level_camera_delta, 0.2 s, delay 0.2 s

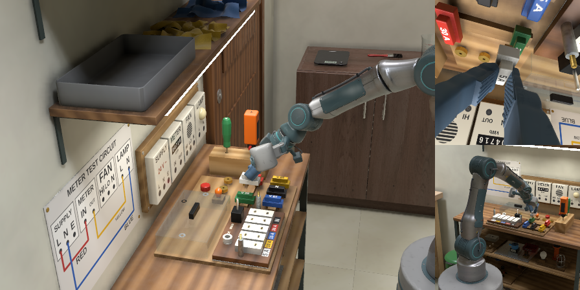R 68 868 1503, -61 78 14, -28 -5 -96, 13. Base. Camera 984, -2 45 89, 100 4 0

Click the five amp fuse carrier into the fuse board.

R496465411499499500487
